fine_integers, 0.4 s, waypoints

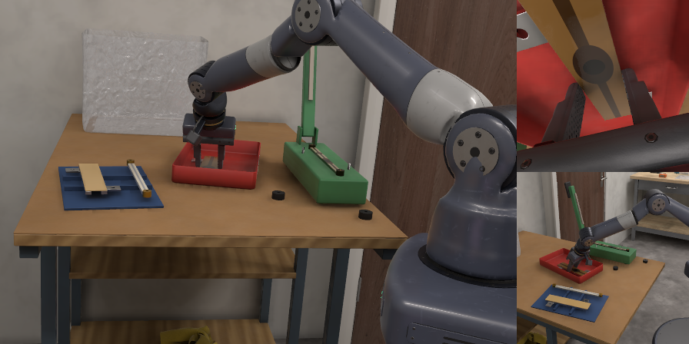R 652 -397 25, 14 -45 -88, 95 31 -1, 40. Base. Camera 93 932 402, 30 -92 -26, -94 -33 8
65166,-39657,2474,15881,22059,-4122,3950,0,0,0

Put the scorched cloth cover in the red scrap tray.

65105,-39662,2477,15880,22060,-4125,5250,-5,-6,0
